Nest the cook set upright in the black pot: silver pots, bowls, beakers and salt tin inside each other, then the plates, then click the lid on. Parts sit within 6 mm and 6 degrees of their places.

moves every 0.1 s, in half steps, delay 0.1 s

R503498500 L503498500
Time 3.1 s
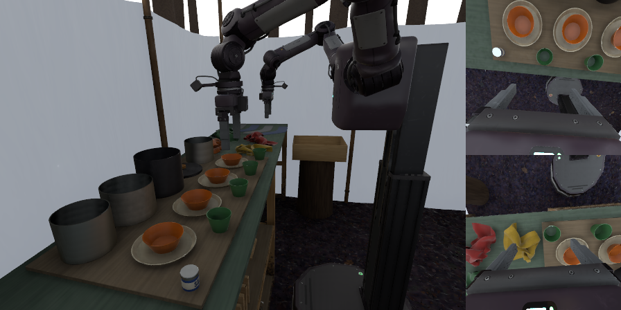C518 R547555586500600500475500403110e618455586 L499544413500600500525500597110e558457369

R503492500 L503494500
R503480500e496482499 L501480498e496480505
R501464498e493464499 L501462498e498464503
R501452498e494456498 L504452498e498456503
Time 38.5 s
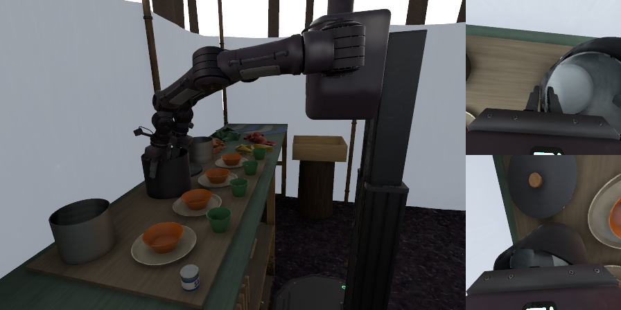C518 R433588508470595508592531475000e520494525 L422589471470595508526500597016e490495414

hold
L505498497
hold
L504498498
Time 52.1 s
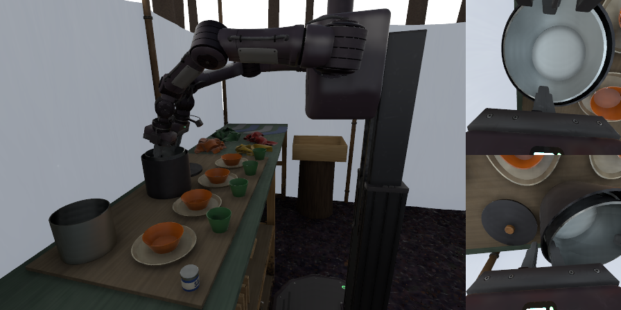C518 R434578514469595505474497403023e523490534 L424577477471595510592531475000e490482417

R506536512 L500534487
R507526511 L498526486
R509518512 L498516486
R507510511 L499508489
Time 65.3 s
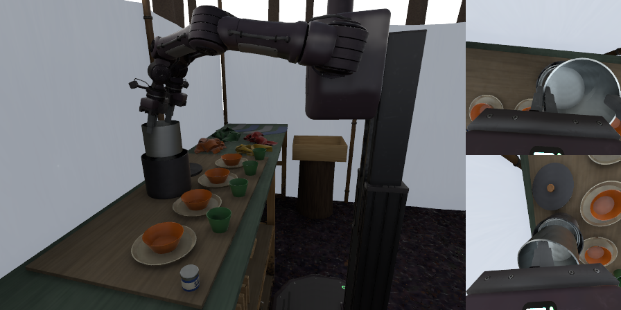C518 R432544506470595508592531475000e524463523 L423548475470595508526500597003e491473412

R506540505 L506524499
R507540508 L502534494
R507542511 L501540488
R507540513 L500538484500500500500
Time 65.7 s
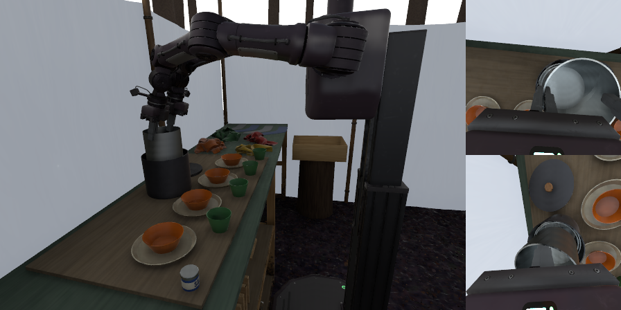C518 R432554506470595507592531476000e523467525 L423555475470595509526499597003e490477412

R508536519 L499534482
R507526521 L499524479
R507518523 L497516478
L496506476
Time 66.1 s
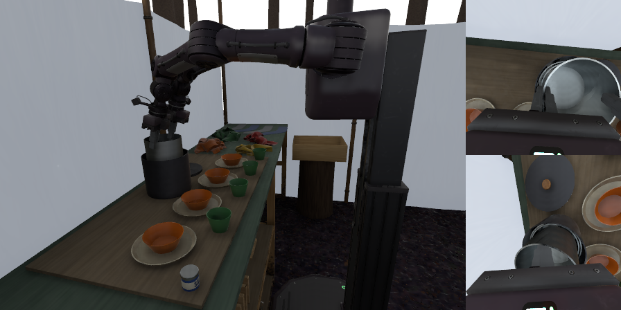C518 R432561506470595506592531476000e522471526 L423562475471595509527499596003e489481411

hold
hold
hold
R507508523 L495506473497498500527
R507516523 L493514469
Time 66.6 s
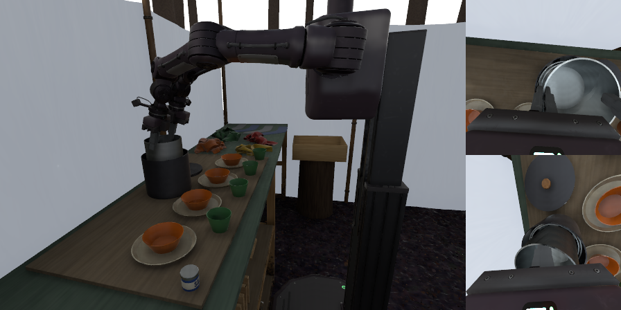C518 R432562506470595506592531476000e522472527 L423563475471595509527499596003e489482411

R506520525 L493518467
R506520525 L493520464
R505520517 L497522472e500506497
R504520511 L498522480e501508506
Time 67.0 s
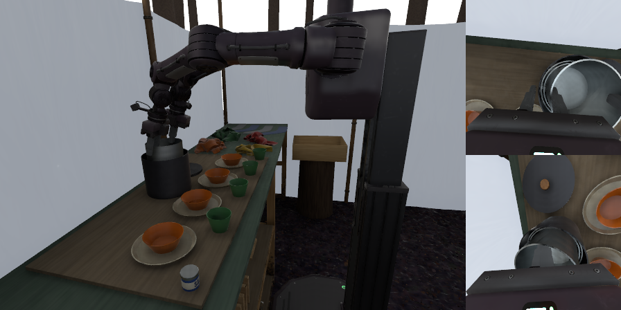C518 R432566507470595506592531476000e521475527 L422567472471595509526499596032e489484410

R505522514 L498522483
R505526514 L500528484
R505534514 L500536484
R503540515 L498542486
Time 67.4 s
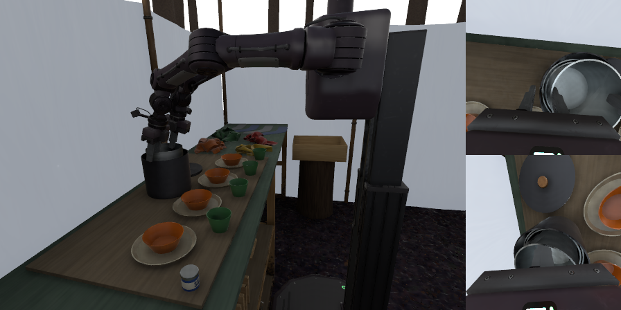C518 R432572506470595506592531476000e520478525 L422573472471595509526499596032e489486410

R505542514 L500544487
R505538514 L500542487
R505532514 L500534484
R506524512 L501524486
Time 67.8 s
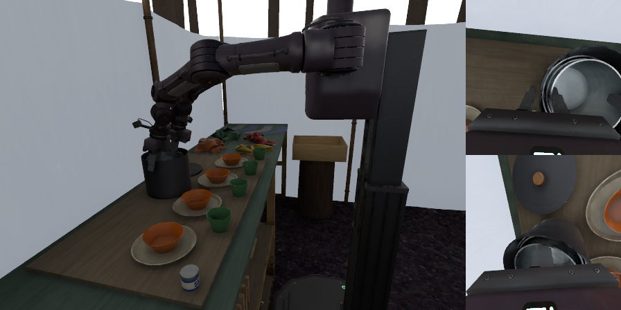C518 R432582507470595507592531475000e519485524 L422583472471595509526499596032e489492412

R505512514 L501516486
R505506514 L500510487
R504500508 L502504491
R503500502 L502502497
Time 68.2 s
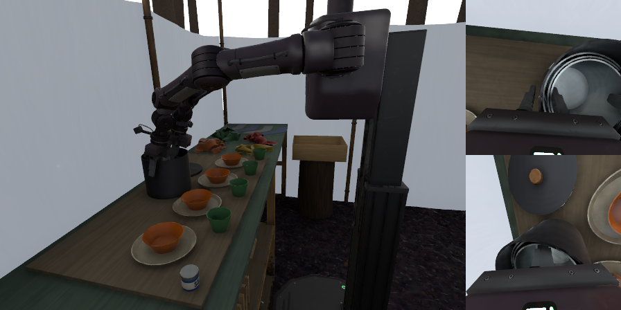C518 R432586506470595507592531475000e519488523 L422587472471595509526499597032e490494413

R499500494 L504502501
R499500489 L505500504
R501498488
hold
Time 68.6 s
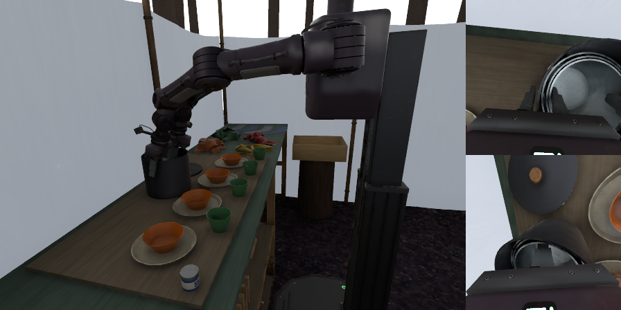C518 R431586505470595508592531475000e519489520 L422587472471595508526500597030e490495415

hold
L506498499
hold
hold
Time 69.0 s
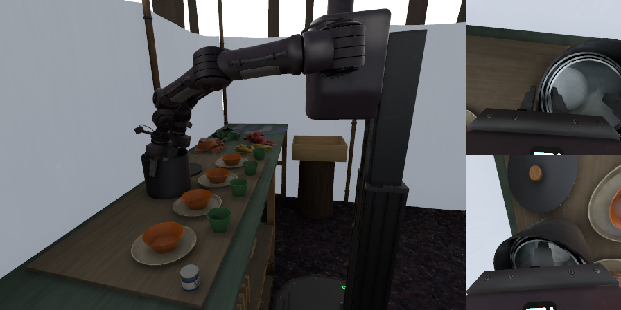C518 R431586505470595508592531475000e519489520 L422587473470595508526500597030e490495415

R504496501
hold
hold
R504498501
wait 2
R504486501 L504476498
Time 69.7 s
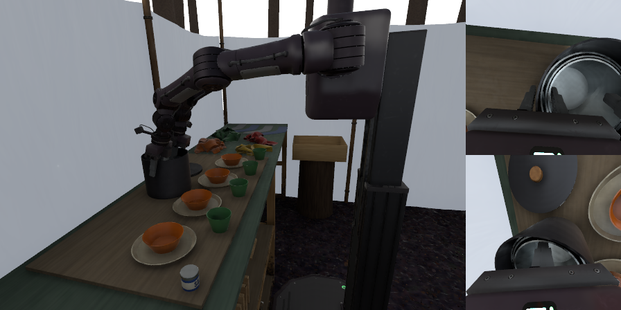C518 R431586505470595508592531475000e519489520 L422587473471595508526500597030e490495415

R504470501 L504452498
R504452501 L504424498e497460498
R506440499 L506410499500504500500
R506436499 L508428499496518499500
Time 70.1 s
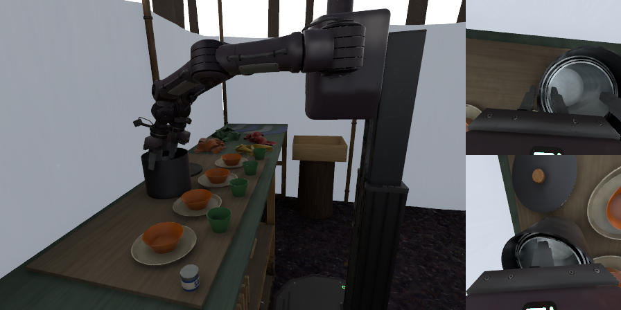C518 R431580505470595508592531475000e519485522 L422578473470595508526500597030e489489412

R507442501 L512458494494530498500
R512452507 L520478490492536497500
R523460513 L527490485492538497500
R535474517 L531502483492536497500
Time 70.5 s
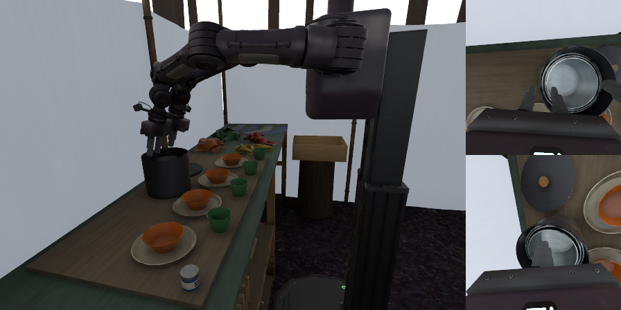C518 R432569505470595508592531475000e521477525 L424567472473596510541503591030e489482409

R544490525 L531508483494536498500e500488484
R557498532 L532510485494536498500e500488487
R564500535 L532510482492536497500e500498484
R567502537 L531510483492536497500e499502492
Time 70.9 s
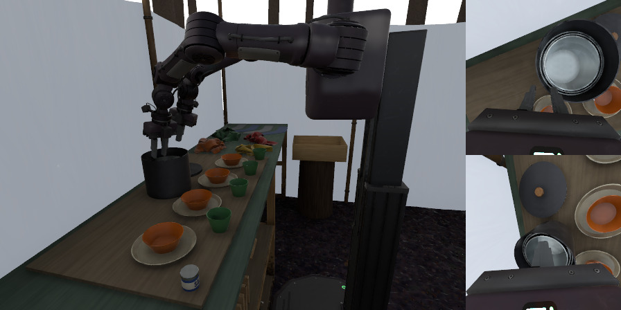C518 R441564511470595508592531475000e526472537 L431568468478597512568506573030e489479402

R570502540 L531512483494536495500e501496493
R572502538 L531512483494536495500e501494496
R572500538 L531512483492536497500e501496496
R570500537 L531510483494536498500
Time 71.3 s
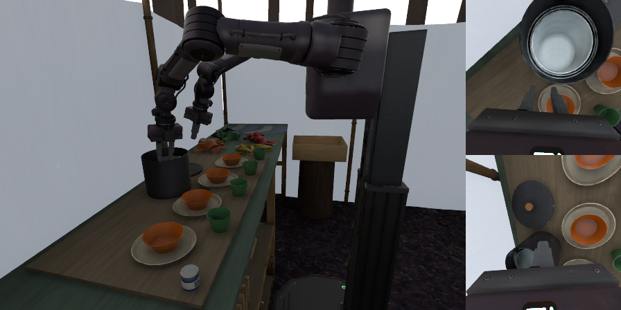C518 R457565519470595508592531475000e535469551 L437571465485598512586507550030e489477399

R569502539 L529510482494536498500
R569502539 L529512479492536497500
R569502539 L529512482492536497500
R570502537e558516546 L529512482492536497500
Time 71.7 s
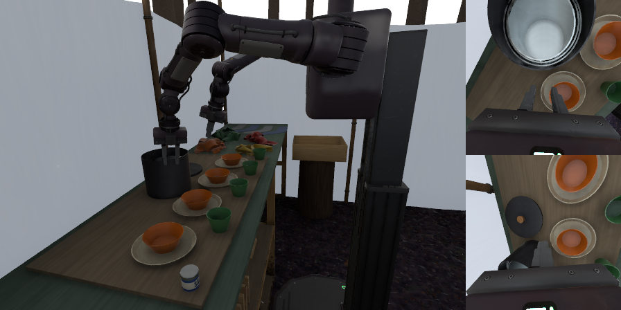C518 R472565528470595508592531475000e547468563 L443574461490599510597507524030e489476396

R570502537e563528547 L530512481492536497500
R567500537e568524543 L529510482494536498500
R569500539 L529510482494536498500
R570502537 L530510481492536497500
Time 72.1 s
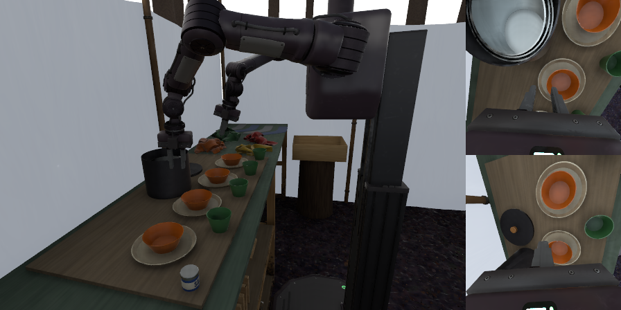C518 R487566537470595508592531475000e563472574 L449577457495600507600506495030e489474395

R568502536e575532528 L529512479492536497500
R562502531e571536523 L528512481494534498500
R555500528e563524514 L528510481495532496500e497512500
R540500521 L520506485495526496500
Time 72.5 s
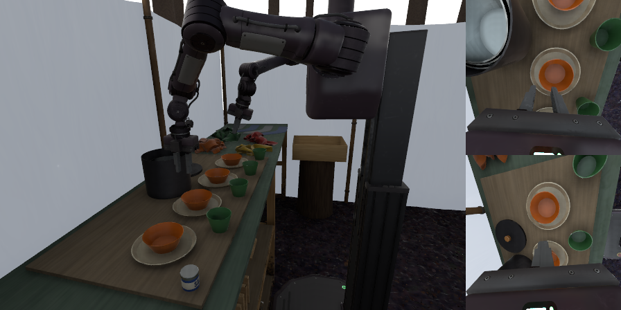C518 R502567545470595508592531475000e581479580 L456580453498600502595503467030e490473394

R526500513 L513506487497518498500
R512498504 L506502492
R504498498
hold
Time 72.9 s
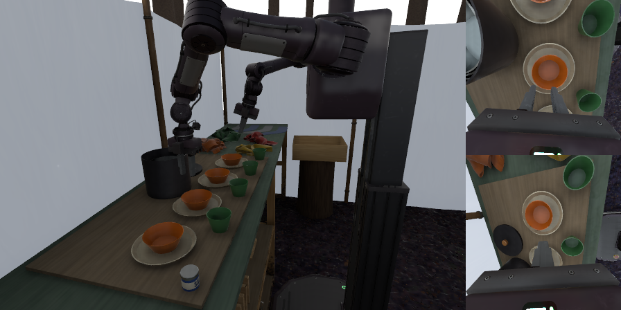C518 R508567549470595508592531475000e589481581 L459581451500600500589500454030e489474393

hold
hold
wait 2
R500498497 L500500497
hold
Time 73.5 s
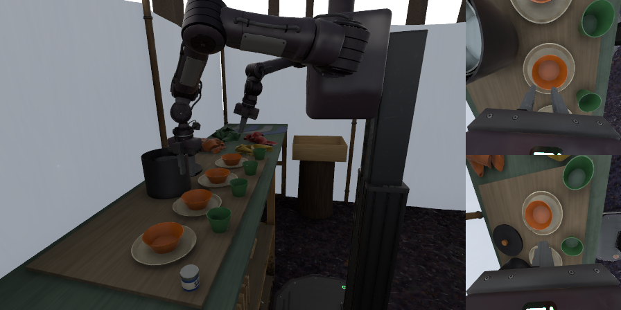C518 R508567549470595508592531475000e589481581 L459581451500600500589500454030e489474393

hold
R502498497
hold
R502494497 L502492497
R501480498e494480501 L502480497e499484504
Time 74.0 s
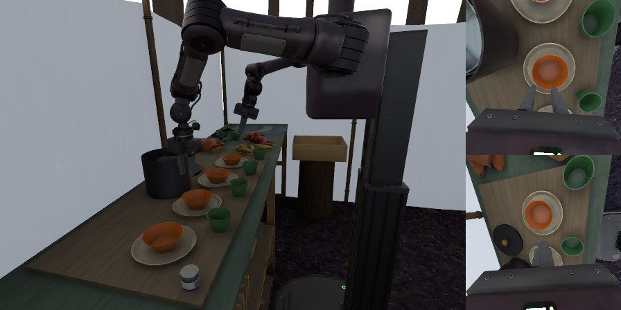C518 R508567548470595508592531475000e589481581 L458581451500600500589500454030e489474394

R501464498e493462499 L501466498e499468507
R502454497e496456499 L501456498e499462507
R502450497e496460499 L502452497e500462503
R501456498e494462501 L502456497e500464503
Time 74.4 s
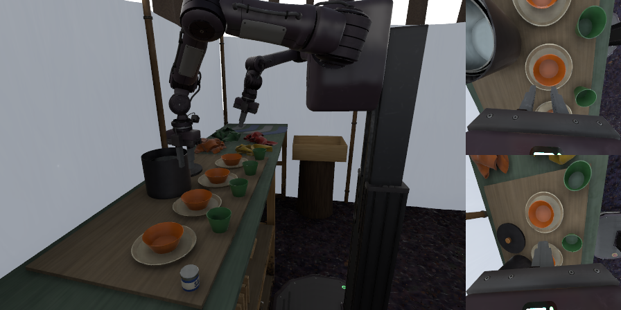C518 R508558548470595508592531475000e589475581 L458573451500600500589500454030e490467393

R502468497e493464499 L502468497e498470506
R502482497e490468500 L502482497e497480510
hold
hold
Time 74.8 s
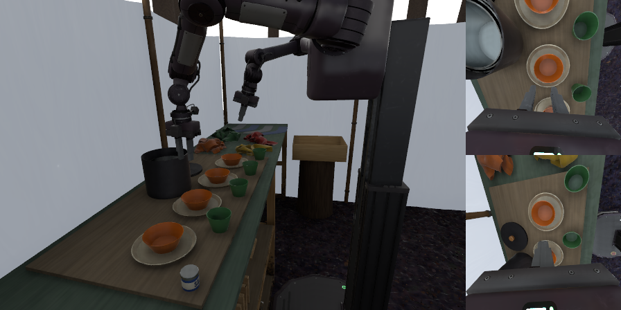C518 R508553548470595508592531475000e589467581 L458567451500600500589500454030e489460394

R501498498
hold
hold
B500498495
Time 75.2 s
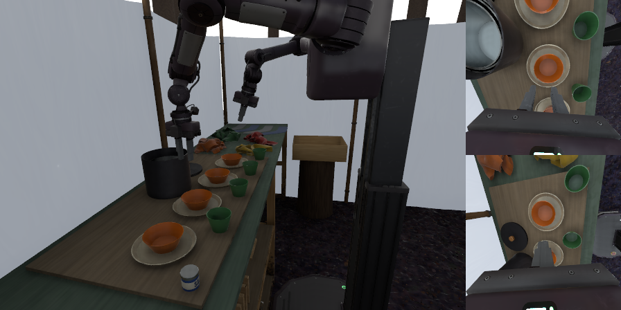C518 R508553548470595508592531475000e589467581 L458567451500600500589500454030e489460393

B501492481
B502485464
B502478449
R505502509 B502474441
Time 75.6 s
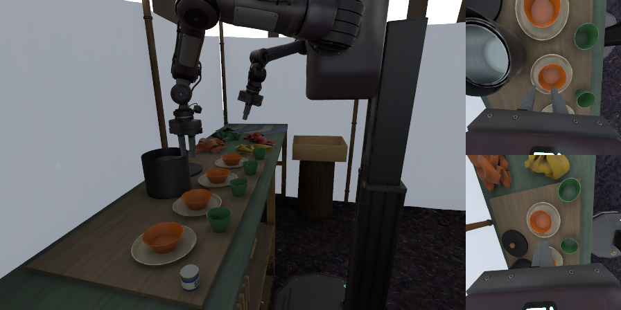C518 R516552558471595511590531468000e597467585 L459567465500600501585500448030e487460403

B502473439
B501476444
B501481454
B501487469
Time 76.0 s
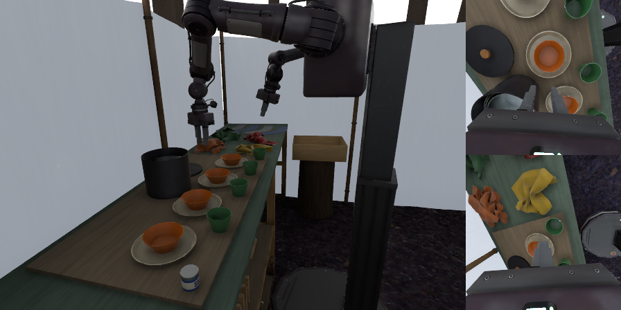C518 R541553584473595515582531452000e625467593 L469567503500600500574500433030e483460434

B500494486
B501497490
B504493477
B507485459
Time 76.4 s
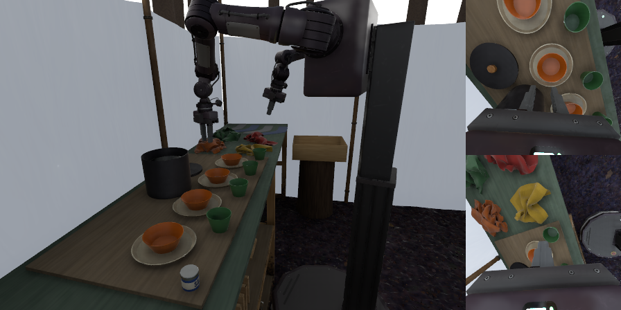C518 R548552588474595517579531448000e634467595 L471567511500600500571500429030e483460445

B509479446
B510476439
B510476438
B509478445
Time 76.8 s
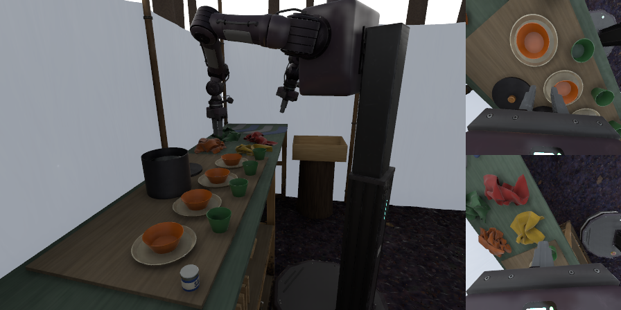C518 R573553606477595521569531435000e656467596 L484567544500600500557500418030e484460473

B507483456
B507491469
hold
hold
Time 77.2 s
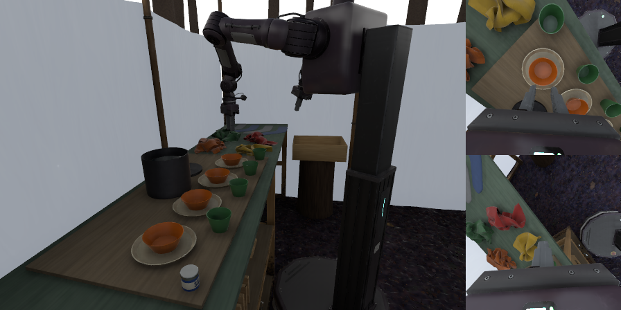C518 R591553615480595524561531427000e674466596 L495567563500600500547500412030e487460497

R504498495500500500500
hold
hold
R500500503
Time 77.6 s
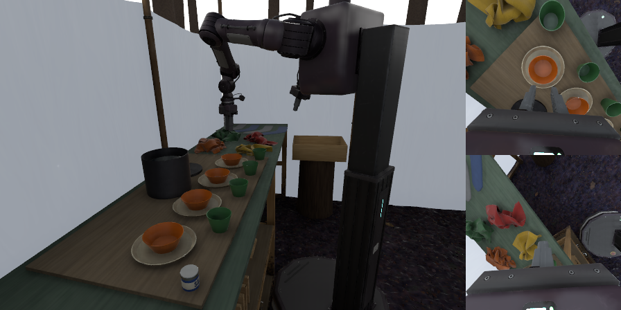C518 R590553614479595523562531428000e675467596 L495566562500600500548500412030e487460497

L491504498500500500500
hold
hold
hold
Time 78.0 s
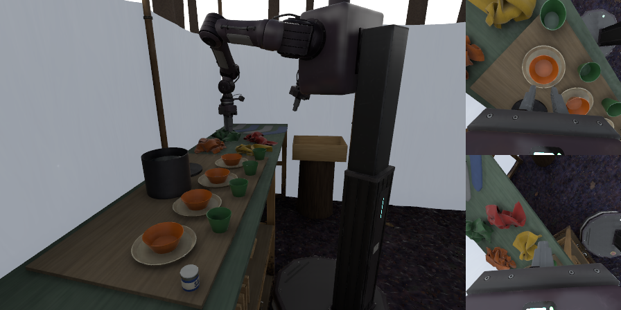C518 R589553614480595523562531428000e675467596 L494567562500600500548500412030e487460497

L504518498500500500492
L503544500
L504572501500502500500e504562521
L507592501
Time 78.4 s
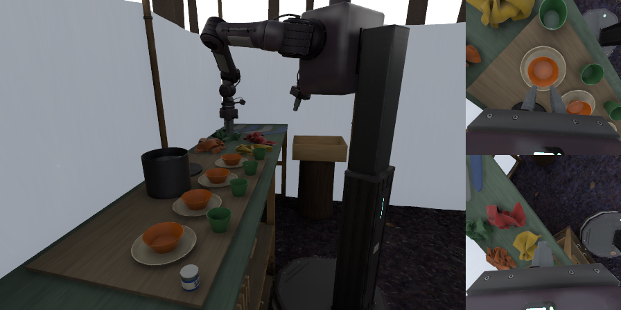C518 R590553614480595523562531428000e675467596 L494574562500600500547500412022e487463498

L508600499
L506594499502502501500
L504574498
L501546498
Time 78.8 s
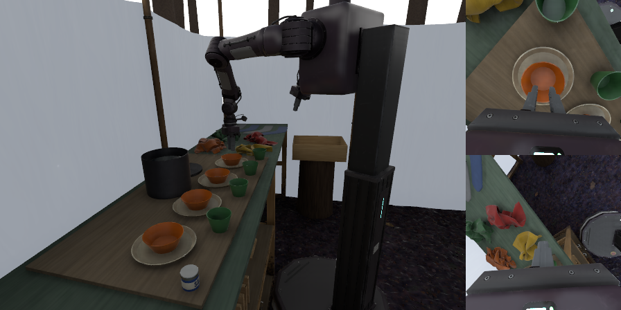C518 R590553614480595523562531428000e675467596 L496595563500600499546500411022e490478503

L500520497
L500506497
hold
hold
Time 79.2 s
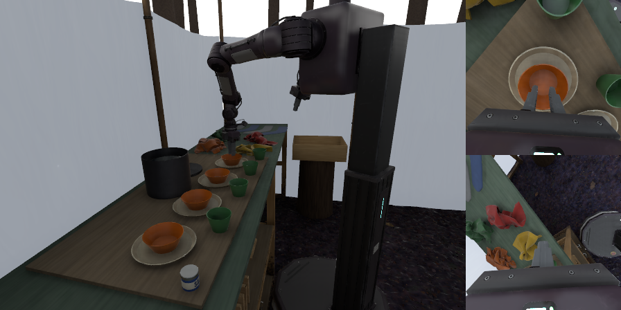C518 R590553614480595523562531428000e675467596 L496600563500600500546500411022e491483505

L498510496501500498540
L495522496500500500540e506530499
L497522495500500500540e506530502
L498516496500498500540
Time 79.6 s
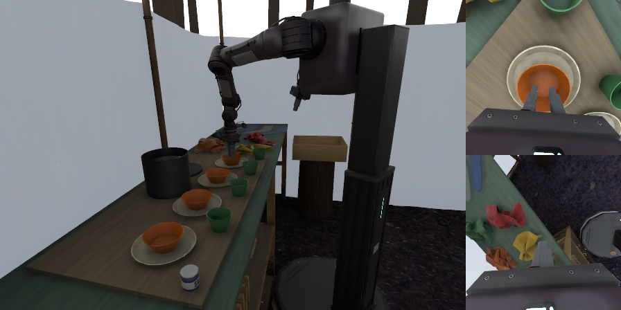C518 R590553614480595523562531428000e675467596 L495602563500600500546500411022e492486504

L500508497500498500540
L501504498500498500531
hold
hold
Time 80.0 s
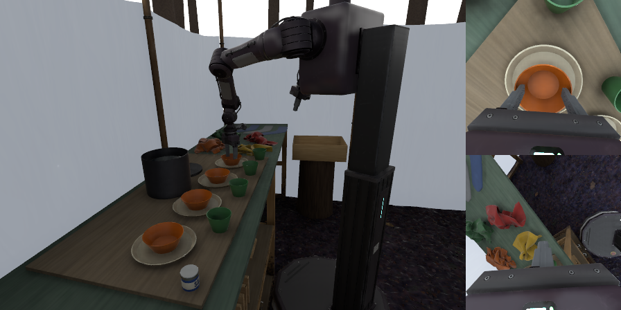C518 R590553614480595523562531428000e675467596 L495605563500600500547500412076e492488505

L501498496500498500500
hold
L500498497501496498500
L500496497
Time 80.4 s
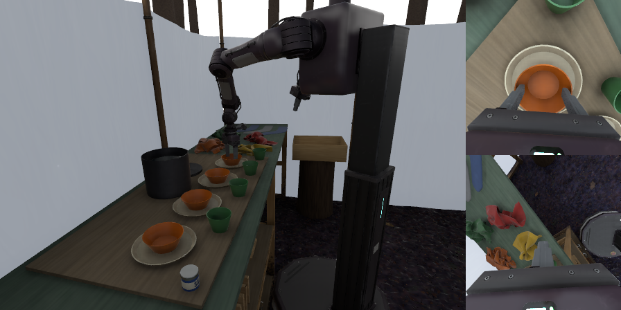C518 R590553614480595523562531428000e675467596 L495605563500600500549500413076e492488505

L500480497
L498458493502498501500
L485434480502496501500
L472422465500492500500
